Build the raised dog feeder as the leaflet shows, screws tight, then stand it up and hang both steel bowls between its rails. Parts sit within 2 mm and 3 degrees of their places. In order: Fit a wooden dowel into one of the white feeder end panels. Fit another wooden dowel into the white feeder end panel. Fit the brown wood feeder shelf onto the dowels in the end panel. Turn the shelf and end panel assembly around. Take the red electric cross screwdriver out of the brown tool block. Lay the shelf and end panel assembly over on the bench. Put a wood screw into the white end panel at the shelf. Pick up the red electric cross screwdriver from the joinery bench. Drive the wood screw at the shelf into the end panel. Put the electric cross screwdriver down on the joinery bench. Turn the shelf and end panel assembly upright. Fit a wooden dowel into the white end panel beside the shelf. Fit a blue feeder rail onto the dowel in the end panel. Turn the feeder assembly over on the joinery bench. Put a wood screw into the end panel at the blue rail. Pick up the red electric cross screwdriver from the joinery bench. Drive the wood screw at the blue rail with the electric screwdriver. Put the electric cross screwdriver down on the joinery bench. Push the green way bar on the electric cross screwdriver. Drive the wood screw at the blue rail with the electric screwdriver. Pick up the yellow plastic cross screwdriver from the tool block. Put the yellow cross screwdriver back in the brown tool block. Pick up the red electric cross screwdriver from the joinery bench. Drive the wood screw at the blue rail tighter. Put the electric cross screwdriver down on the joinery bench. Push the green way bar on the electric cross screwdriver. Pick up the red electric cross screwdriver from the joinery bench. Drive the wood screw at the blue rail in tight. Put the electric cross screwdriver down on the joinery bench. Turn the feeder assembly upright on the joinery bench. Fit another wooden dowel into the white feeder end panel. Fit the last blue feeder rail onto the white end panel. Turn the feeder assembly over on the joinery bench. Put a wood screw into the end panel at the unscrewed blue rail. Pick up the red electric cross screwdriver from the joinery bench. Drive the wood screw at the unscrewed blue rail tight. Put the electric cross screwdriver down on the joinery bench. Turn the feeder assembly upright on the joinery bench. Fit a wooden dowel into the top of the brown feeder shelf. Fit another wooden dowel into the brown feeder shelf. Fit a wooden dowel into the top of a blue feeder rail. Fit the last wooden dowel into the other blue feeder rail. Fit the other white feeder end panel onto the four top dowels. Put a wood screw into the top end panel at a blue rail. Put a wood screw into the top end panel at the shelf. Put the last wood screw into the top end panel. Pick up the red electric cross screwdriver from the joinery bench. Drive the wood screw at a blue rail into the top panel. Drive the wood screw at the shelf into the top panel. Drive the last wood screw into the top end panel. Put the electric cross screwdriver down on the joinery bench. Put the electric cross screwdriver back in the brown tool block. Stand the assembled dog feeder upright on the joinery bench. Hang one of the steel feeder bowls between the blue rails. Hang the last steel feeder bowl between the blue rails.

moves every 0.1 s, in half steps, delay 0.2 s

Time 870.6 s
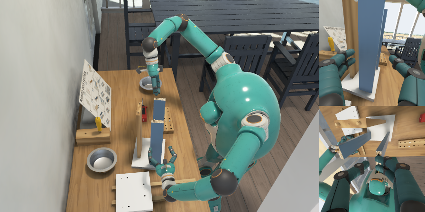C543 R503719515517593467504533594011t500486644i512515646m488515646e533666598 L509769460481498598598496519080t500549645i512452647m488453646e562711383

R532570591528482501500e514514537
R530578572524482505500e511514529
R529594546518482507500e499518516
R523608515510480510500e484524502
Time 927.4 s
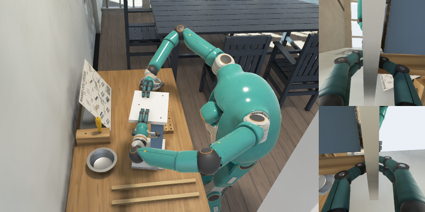C543 R489726510490498401500400502011t500487645i512515646m488515646e536694621 L489727481510499600500600501011t500513644i512485646m488485646e547700397

R498534501 L499534498t500468478i500531484m500531484
R498536501 L499536498
R498536501 L499536498
R498536501 L499536498
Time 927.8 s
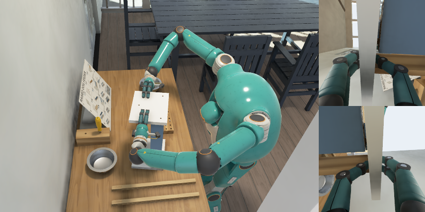C543 R489728510490497401501400503011t500490644i512519647m488518647e535695621 L489729481510498599500600502011t500510643i512481647m488481647e547701397

R498536501 L499538498e496500505
R498538501 L499538498t500473481i500536484e496500505
R497538500 L499538498e498504501
R499540498 L499540498
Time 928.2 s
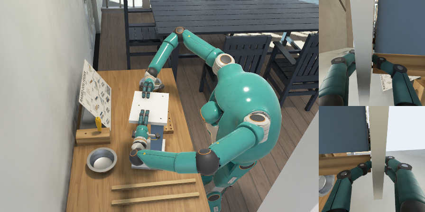C543 R489729510490496401501400504011t500494642i512522648m488522648e535697621 L489730481510497599500600504011t500506642i512478647m488478647e546702398

R499540498 L499540498
hold
Rt500523483i500459482 L500538500
hold
